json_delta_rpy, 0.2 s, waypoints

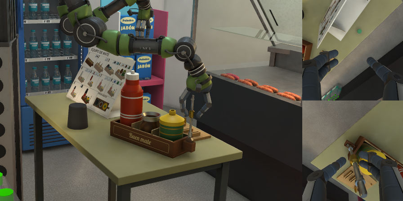R 617 -387 171, -12 5 -99, -98 16 13, 28, tips 0 -23 145, 12 22 147, -12 22 146. L 502 234 343, 0 0 -100, 46 89 0, 64, tips 0 41 146, 12 -40 147, -12 -40 147. Base. Camera 247 -1935 666, 13 95 -28, 99 -13 5

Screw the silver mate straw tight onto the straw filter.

{"right": {"position": {"x": 0.3, "y": 0.2, "z": 0.0}, "rotation": {"roll": 0.0, "pitch": 0.1, "yaw": 6.0}, "grip": 0.23, "thumb": {"thumb_x": 0.0, "thumb_y": -0.2, "thumb_z": 0.5}, "index": {"index_x": 0.0, "index_y": 0.2, "index_z": 0.0}, "middle": {"middle_x": 0.0, "middle_y": 0.7, "middle_z": 0.5}}, "left": {"position": {"x": 0.0, "y": -0.2, "z": -0.1}, "thumb": {"thumb_x": 0.0, "thumb_y": 0.2, "thumb_z": 0.3}, "index": {"index_x": 0.0, "index_y": 0.3, "index_z": 0.0}, "middle": {"middle_x": 0.0, "middle_y": -0.4, "middle_z": 0.0}}, "base": {"forward": 0.2, "left": 0.0, "turn_left": 0.0}}
